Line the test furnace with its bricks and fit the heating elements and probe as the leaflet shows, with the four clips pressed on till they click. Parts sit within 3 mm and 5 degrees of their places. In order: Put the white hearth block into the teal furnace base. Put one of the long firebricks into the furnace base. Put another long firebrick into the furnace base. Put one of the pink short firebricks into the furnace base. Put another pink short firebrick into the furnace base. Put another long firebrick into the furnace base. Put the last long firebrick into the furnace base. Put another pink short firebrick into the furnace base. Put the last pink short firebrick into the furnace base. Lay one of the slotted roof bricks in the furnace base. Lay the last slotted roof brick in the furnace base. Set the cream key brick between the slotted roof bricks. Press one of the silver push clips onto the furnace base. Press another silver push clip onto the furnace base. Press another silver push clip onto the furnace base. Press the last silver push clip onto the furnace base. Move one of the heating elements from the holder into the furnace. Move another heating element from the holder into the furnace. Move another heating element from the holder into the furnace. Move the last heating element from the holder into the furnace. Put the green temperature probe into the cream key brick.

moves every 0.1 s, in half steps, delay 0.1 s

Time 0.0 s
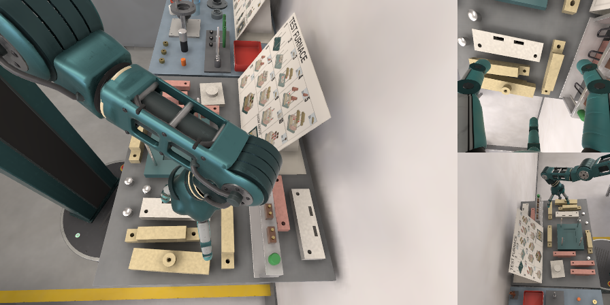C558 R490620286500600500594500466148t500416653i573542653m427542653e452537308

hold
B501500494
B505500480
B510500461
R500502496 B514499445
B516499437
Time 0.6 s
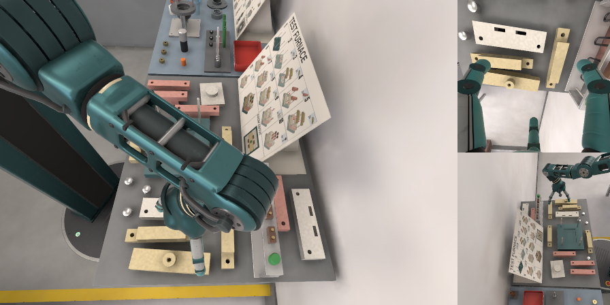C558 R486620274500600500590500457148t500416653i573542653m427542653e451537299

B516499438
B514499447
B510500462
B505500482
R500498504
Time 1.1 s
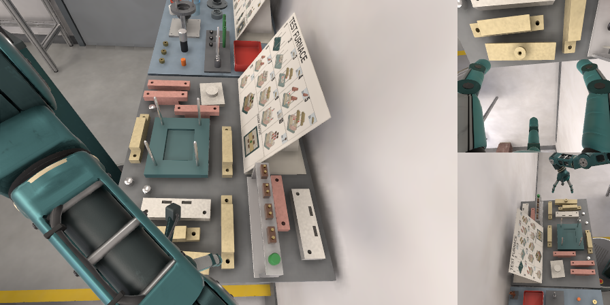C558 R479620253500600500582500443148t500416653i573542653m427542653e448537285

R503498505
R502498503
hold
hold
hold
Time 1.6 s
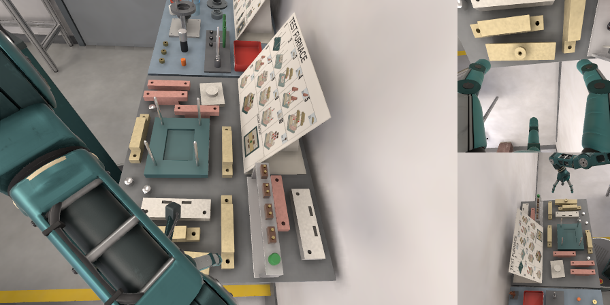C558 R479620254500600500582500443148t500416653i573542653m427542653e448537284

hold
hold
R526506493490504488500t500505500i496498500m504498500
R552510488478508473500t500510500i491495500m509495500
R573508506475516464500t500511500i490494500m510494500
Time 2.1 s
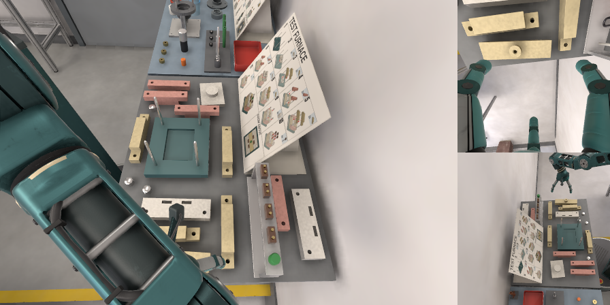C558 R484621252508599493580489442140t500422653i568539653m432539653e446542287

R580500532477522460500t500509500i491495500m509495500
R576490568487526461500t500506500i491495500m509495500
R564482597499528465500t500505500i491495500m509495500
R551478617510528470500t500505500i491495500m509495500
R540478622516526476500t500507500i491495500m509495500
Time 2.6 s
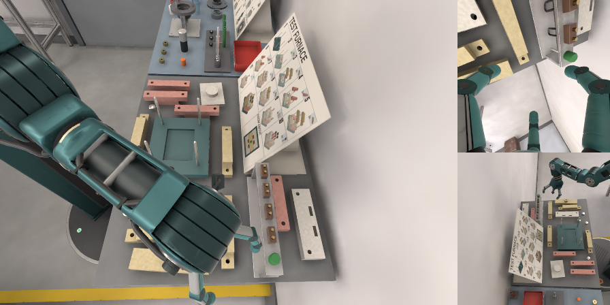C558 R501618267533592480560463429112t500433653i555532653m445532653e439556301

R527478625520524483500t500508500i491495500m510495500
R519478627523522488500t500508500i490494500m510494500
R508478628526522496500t500508500i490494500m510494500
R499480629526522500500t500508500i490494500m510494500
R489482628526522507500t500508500i491495500m509495500
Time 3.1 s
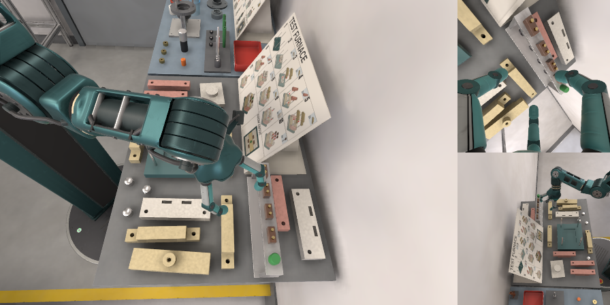C558 R507612300539591488539472412082t500445653i540523653m460523653e431565315

R479484627525522513500t500509500i495497500m505497500
R467486623523524518500t500512500i496498500m503498500
R456488621521526525500t500501499i497498499m503498499
R445490615516526533500t500507498i488493496m512493496
R436490612510528539500t500504500i499500500m501500500
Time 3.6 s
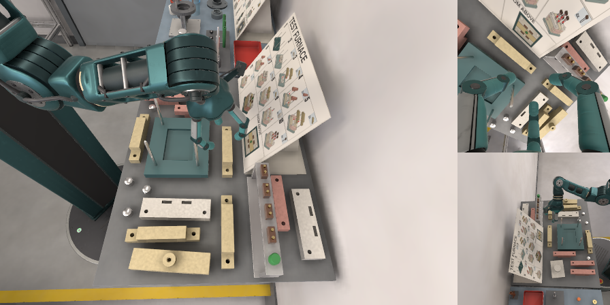C558 R498609332523597499520494402062t500456652i532518652m468518652e426569325

R444488614505530535500
R462486619503534527500
R482486625502536515500t500502500
R501484628502536506500
R509490629501536502500t500501500
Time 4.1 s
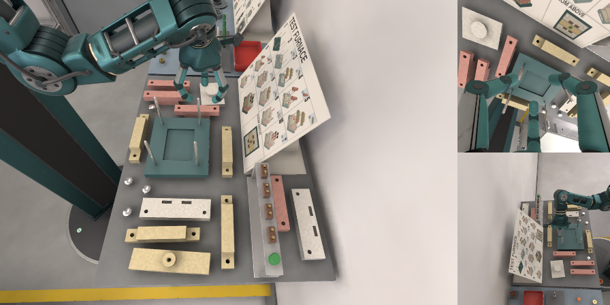C558 R487605366500600499489499401057t500462653i531518653m468518653e424569337

R512500630502538499500
R511520628502536499500
R511540621502534499500
R510568605501530497500
R509592585501524497500
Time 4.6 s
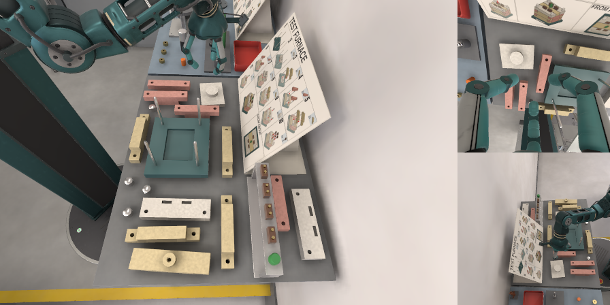C558 R489610395499600499462499407057t500463653i532518653m468518653e426567347

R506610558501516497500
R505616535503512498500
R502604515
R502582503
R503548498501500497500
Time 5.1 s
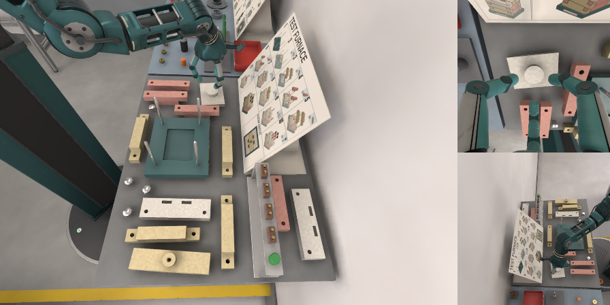C558 R490636407499600500452499412057t500463653i532518653m468518653e428564355

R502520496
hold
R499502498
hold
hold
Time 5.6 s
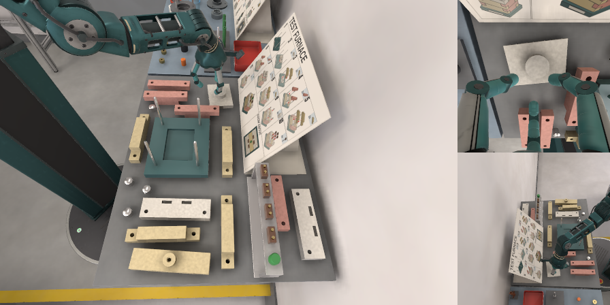C558 R490641407500600500452500412057t500463653i532518653m468518653e430564355

R514498496500512500500
R531496492500530500500
R540498491500538500500
R536502494500534500500
R524504497500522500500
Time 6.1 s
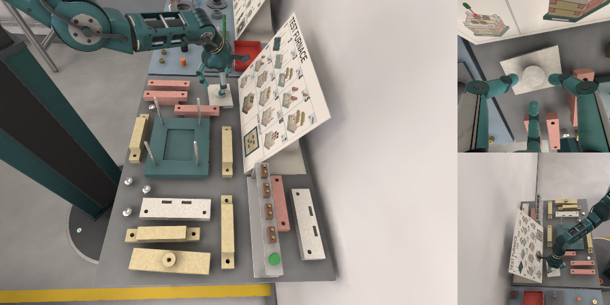C558 R497641406500600500434500425057t500463653i532518653m468518653e433561357

R511502498
R502500499
R500498500499500498500
hold
hold
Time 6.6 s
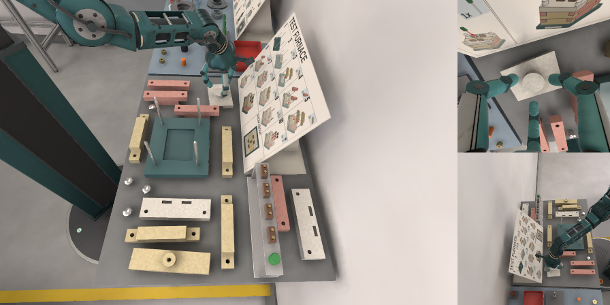C558 R498641405500600500431500428057t500463653i532518653m468518653e435560358

R499514498
R499528498
R500534500
R500528500t500503500i497498500m503498500
R500516500t500505500i495497500m505497500
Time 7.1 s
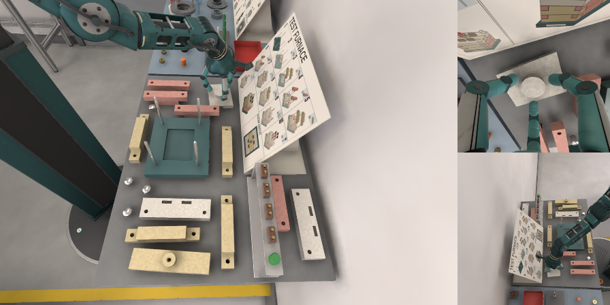C558 R498646405500600500431500428057t500463653i532518653m468518653e437558359

Rt500505500
R500500500t500505500i495497500m505497500
R500500500t500505500i495497500m505497500
Rt500505500i495497500m505497500
Rt500501500i495497500m501500500
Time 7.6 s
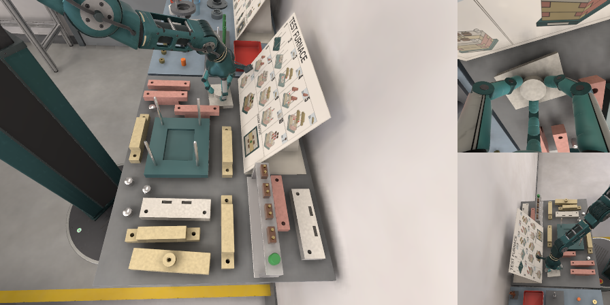C558 R498647405500600500431500428042t500470653i524514653m475515653e438557360

Rt500505498i493496497m507496497
Rt500515494i482490491m519489491
Rt500523490i474485484m528484484
R500496500t500518493i479488489m523487489
R500470500
R499440498m522487489
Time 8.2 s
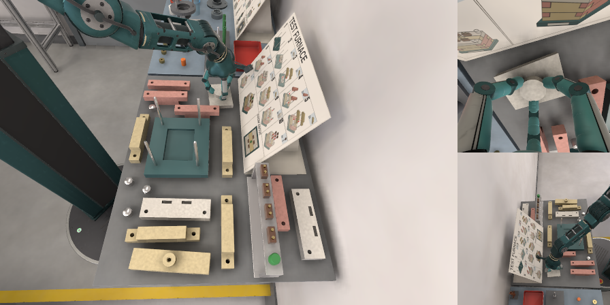C558 R498647405500600500431500428037t500472652i522513652m476514652e437558360

R495410492i479488489
R492394484501502502500t500522490i475486485m527484484
R486384471t500524489i472484483m530482482
R479384459498502501500t500524488i471484482
R470394441498504501500m530482482
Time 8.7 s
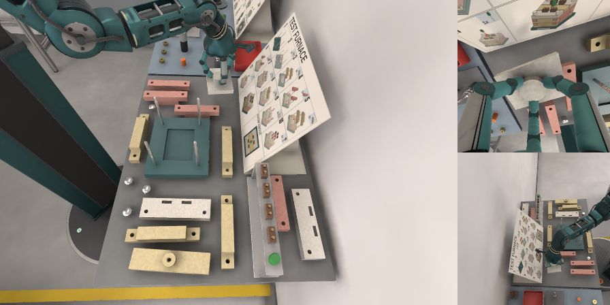C558 R496622401500600501430501429037t500473652i522513652m476514652e427566352

R463408427m530482482
R452428410499504503500
R446444399498506501500
R443462392498506501500
R442476390499506503500
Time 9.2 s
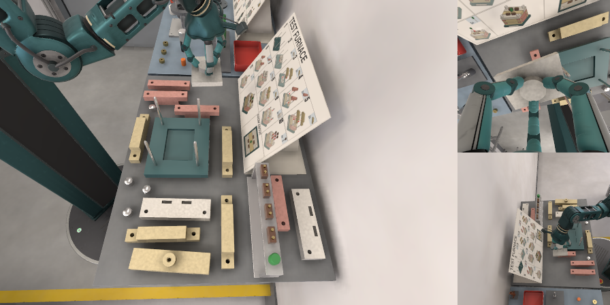C558 R485602380501600501427501432037t500473652i522513652m476514652e415572340

R443486387499506503500
R441494388498506501500
R446524397498506501500
R454560413
R471594443
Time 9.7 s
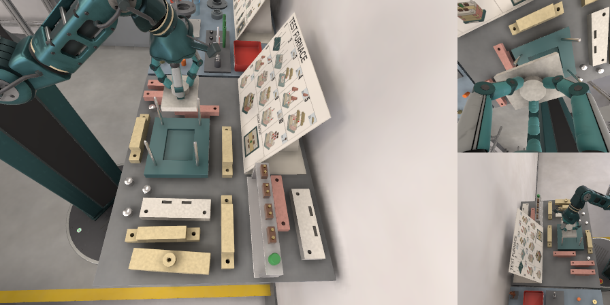C558 R472601355501600501424501435037t500473652i522513652m476514652e401574332

R486614474498502501500
R496620493
R500616500
R500596500
R500570500
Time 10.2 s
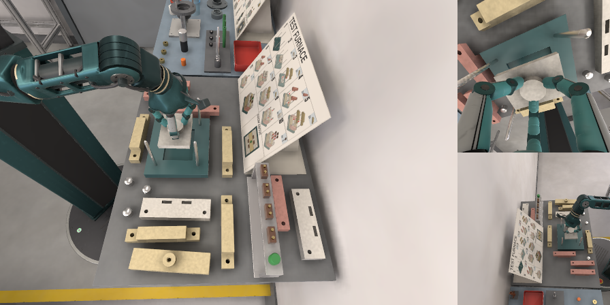C558 R468629347499600500423500436037t500473652i522513652m476514652e389574331

R502538499
hold
hold
hold
R498502501
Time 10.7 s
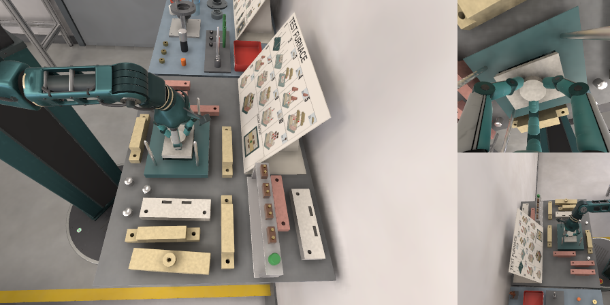C558 R468638347500600500423500436037t500473652i522513652m476514652e389574331

R497506499499498498500
R497512499t500524489i471484483m530481482
R500514500i471484483m530481482
R502514499i471484483m530481482
R502512499i471484483m530481482
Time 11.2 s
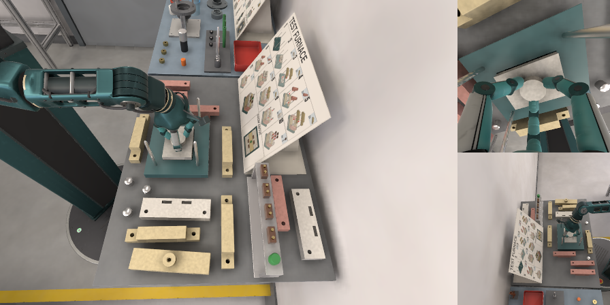C558 R468641347501600500423500436037t500473652i522513652m476514652e389574331

R500508500i471484483m530481482
R500502500502500499500i471484483m530481482
Ri471484482m530481482
Ri471484483m530481482
Rt500518492i478488488m523485488
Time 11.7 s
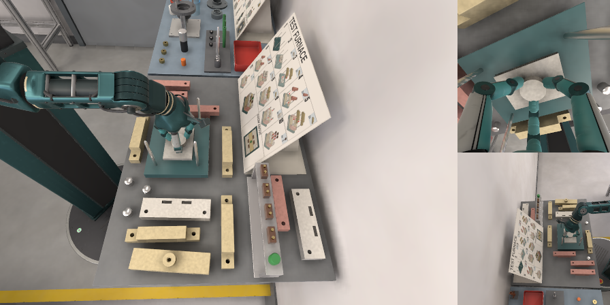C558 R468642347501600500423501436037t500473652i522513652m476514652e389574331

R500502500t500506498i492496497m508495497
Rt500499500i501500500m499500500
Rt500499500
Rt500499500i501501500m499501500
Rt500498500i502501500m498501500
Rt500497500i503502500m497502500
hold
Rt500500499m497502500
Ri502501500
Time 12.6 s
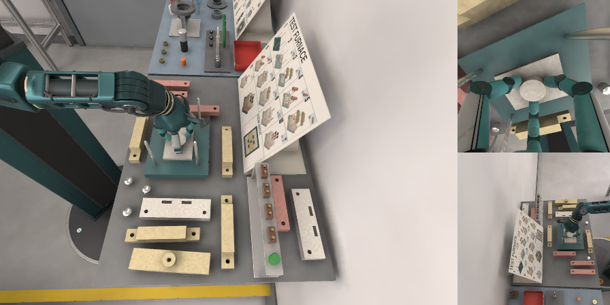C558 R468642347501600500423501436046t500468652i526515652m472516652e389574331

R498496501t500501500m498501501
R500474500m498501501
R502446499t500497501i505503501m497502501
R506418498500498500500t500494500i506503500m496502500
R513400499498496501500t500495500i505503500
R538398500498490501500t500497500
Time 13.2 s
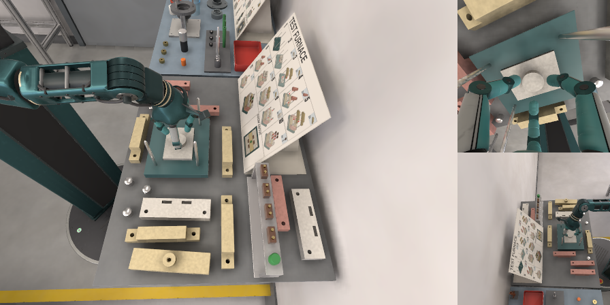C558 R468633347501600500424501435054t500465652i530517652m469518653e388574331

R561416499499484503500
R588462496501478502500
R603510494501472502500
R607546493498472501500
R601558495500472500500
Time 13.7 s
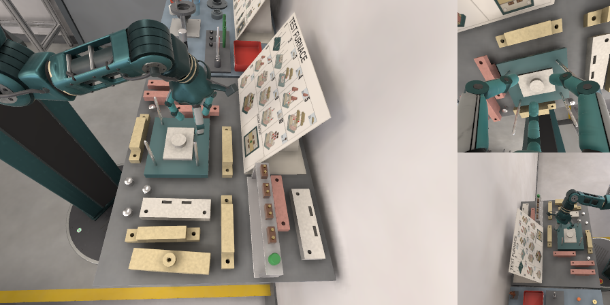C558 R485618346500600500435500424059t500463652i533519652m467519652e408574331

R589566495500476500500
R575568495501480497500
R548564498501488497500
R521554499499494498500
R504532500
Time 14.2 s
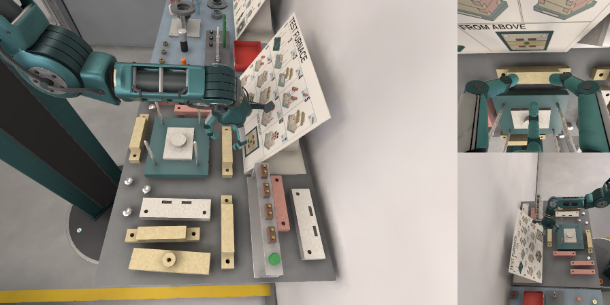C558 R506634345499600500451499413059t500463652i533519652m467519652e432566331

hold
hold
hold
R500520500502500499500
R500538500
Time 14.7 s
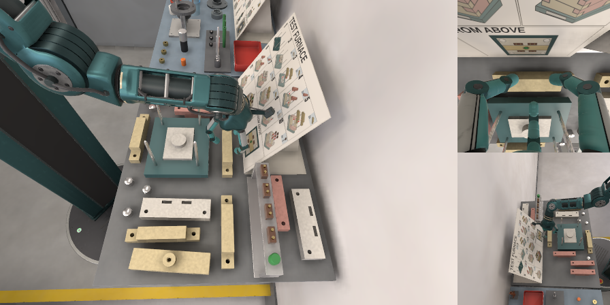C558 R506638345500600499451499413059t500463652i533519652m467519652e434565331

R500544500
R500538500
R500522500
R500508500
hold
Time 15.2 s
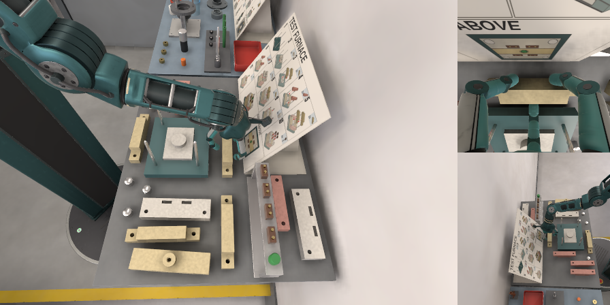C558 R506647345500600500451500413059t500463652i533519652m467519652e437564331

Rt500502500i498499500m502499500
Rt500504500i496498500m504498500
Rt500504500m504498500
Rt500504500i496498500m504498500
Rt500504500i497498500m504498500
Rt500504500i497498500m504498500
